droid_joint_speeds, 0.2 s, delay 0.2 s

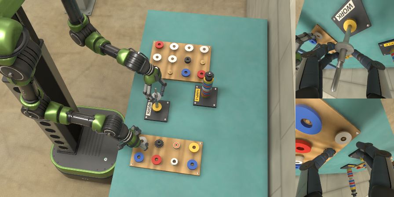R joints 5 -17 106 -6 -48 -126, 453 -204 56, 25 41 -88, -70 70 13, 56, tips 0 -37 145, 12 36 146, -12 36 146. L joints -31 -1 106 -26 -75 -93, 502 -13 146, 23 -42 -88, 70 70 -15, 33, tips 0 25 145, 12 -29 147, -12 -20 145. Torso joints 764. Base. Camera 673 -815 1604, -13 47 -87, 99 16 -6

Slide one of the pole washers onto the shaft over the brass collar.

[0.00, 0.00, 0.00, 0.00, 0.00, 0.00, 0.55, 0.000, 0.000, 0.000, 0.000, 0.000, 0.000, 0.000, 0.000, 0.000, -0.01, 0.01, -0.38, -0.09, 0.33, 0.20, 0.86, 0.000, 0.000, 0.000, 0.000, 0.000, 0.000, 0.000, 0.000, 0.000, 0.000, 0.000, 0.000, 0.00]
